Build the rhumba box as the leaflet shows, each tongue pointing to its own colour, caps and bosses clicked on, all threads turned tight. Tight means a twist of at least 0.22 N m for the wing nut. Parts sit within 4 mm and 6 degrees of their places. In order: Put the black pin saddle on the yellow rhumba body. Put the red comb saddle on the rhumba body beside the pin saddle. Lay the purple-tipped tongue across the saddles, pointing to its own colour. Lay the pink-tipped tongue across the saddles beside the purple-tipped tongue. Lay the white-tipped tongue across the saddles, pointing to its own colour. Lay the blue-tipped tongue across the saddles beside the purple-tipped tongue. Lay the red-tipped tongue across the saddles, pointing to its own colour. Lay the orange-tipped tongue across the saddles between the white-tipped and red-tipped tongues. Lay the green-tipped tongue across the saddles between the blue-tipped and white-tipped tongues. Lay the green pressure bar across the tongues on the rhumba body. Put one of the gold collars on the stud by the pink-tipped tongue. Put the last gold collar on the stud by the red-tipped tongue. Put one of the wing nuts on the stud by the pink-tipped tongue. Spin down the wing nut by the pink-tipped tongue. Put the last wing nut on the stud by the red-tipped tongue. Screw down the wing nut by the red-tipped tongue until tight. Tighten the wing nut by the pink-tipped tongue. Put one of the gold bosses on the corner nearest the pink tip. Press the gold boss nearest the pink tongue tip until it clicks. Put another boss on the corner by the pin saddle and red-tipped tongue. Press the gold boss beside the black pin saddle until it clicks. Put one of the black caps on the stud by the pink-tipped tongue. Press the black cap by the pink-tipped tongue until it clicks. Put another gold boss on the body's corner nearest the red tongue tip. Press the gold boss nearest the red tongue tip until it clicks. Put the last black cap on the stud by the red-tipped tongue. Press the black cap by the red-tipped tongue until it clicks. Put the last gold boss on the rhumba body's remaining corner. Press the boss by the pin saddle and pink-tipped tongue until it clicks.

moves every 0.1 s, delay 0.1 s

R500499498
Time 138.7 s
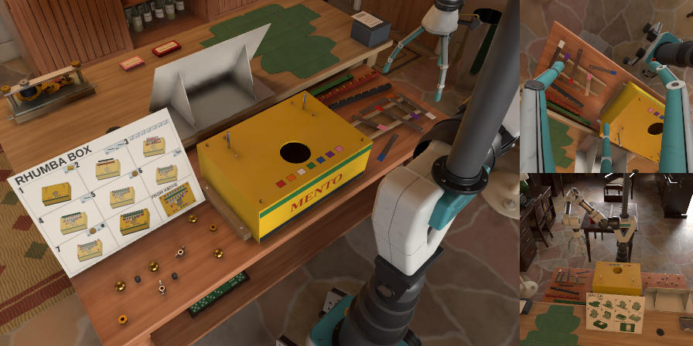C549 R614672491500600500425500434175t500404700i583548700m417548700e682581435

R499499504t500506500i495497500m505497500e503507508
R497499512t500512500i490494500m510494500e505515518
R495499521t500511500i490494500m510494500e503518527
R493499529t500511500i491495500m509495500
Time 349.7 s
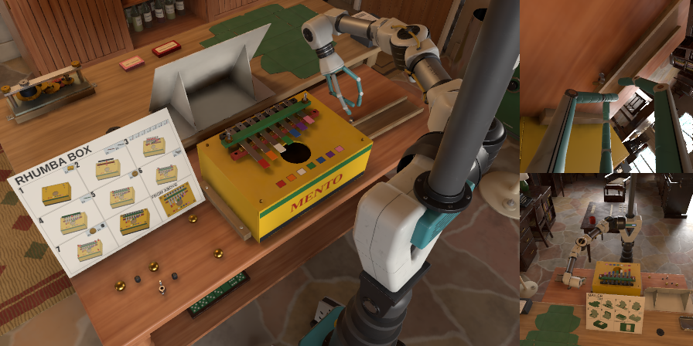C549 R580734530546580461561440448046t500523683i529516699m471516699e602650491

hold
hold
R500506498501500501500
R500513498501499502500
R500521497502499503500
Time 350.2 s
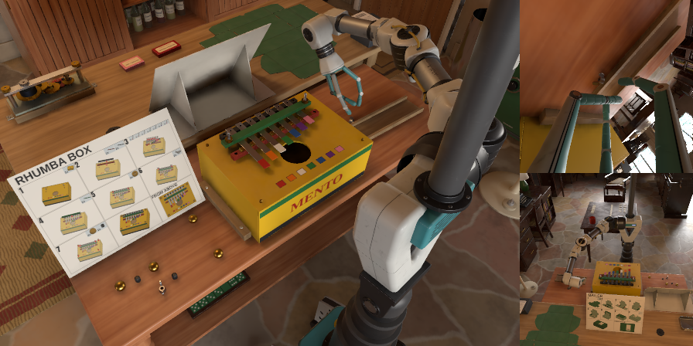C549 R580735530545580461561440448050t500528681i529516699m471516699e602650491

R500525498502499503500
R500525498503500503500
R500523498
R500518498
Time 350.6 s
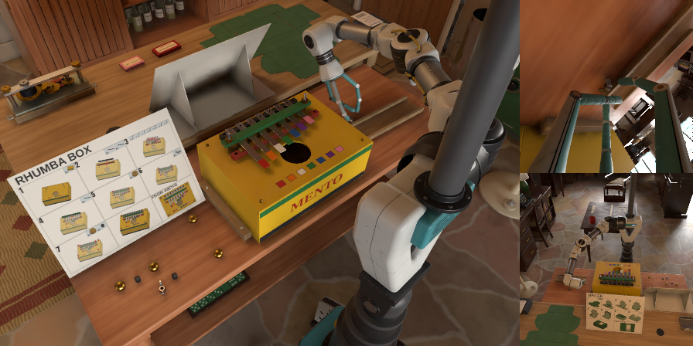C549 R580742530544582463563443447050t500528681i529516699m471516699e603653491

R500512498
R500507498
hold
hold
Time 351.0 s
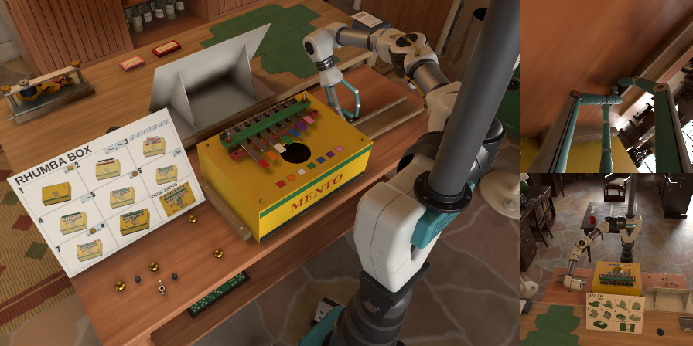C549 R580747530543583464563444446050t500528681i529516699m471516699e603656490

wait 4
R501498499
hold
hold
R501498498
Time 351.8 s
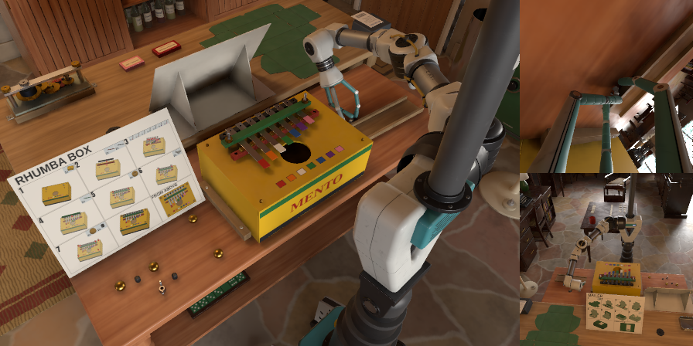C549 R580748531542583464564444446050t500528681i529516699m471516699e603656490

hold
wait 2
Ri495498501m505498501
hold
Ri495497500m505497500
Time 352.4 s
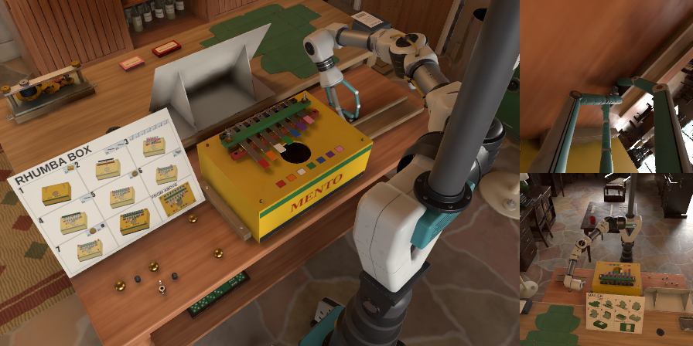C549 R580748531543583464564444446046t500528681i526515700m473516700e603656490

Ri494496500m506496500
Ri495496500
hold
hold
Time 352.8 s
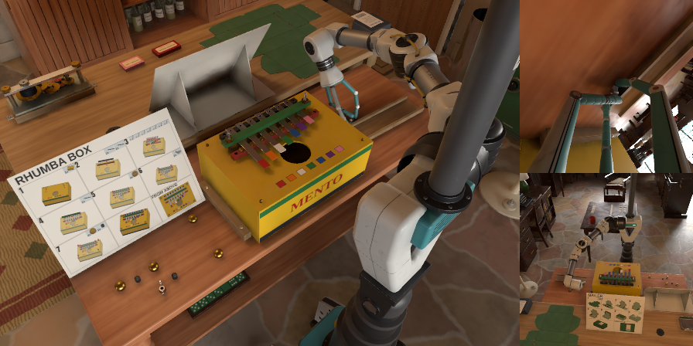C549 R580748531543583464563444446043t500528681i524514701m476514701e603656490

Rm504497499
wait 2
R500491499503499504500
R500483499507499508500m503497499
R501477500513500515500
R501476499517500520500m502499500
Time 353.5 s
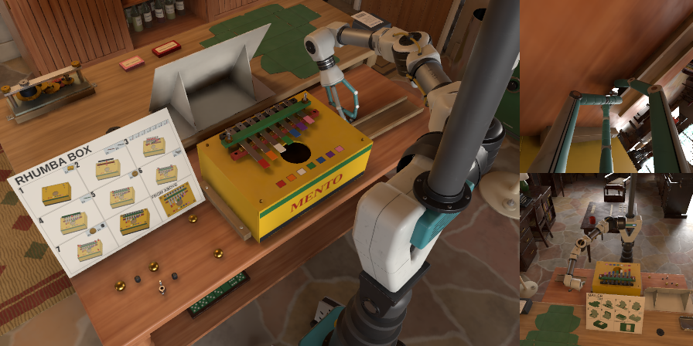C549 R580746531541585466565447446038t500528681i521511701m479512700e606654490

R500477499520500524500
R500480499521500526500
R500483499522500527500
R501486498522500527500
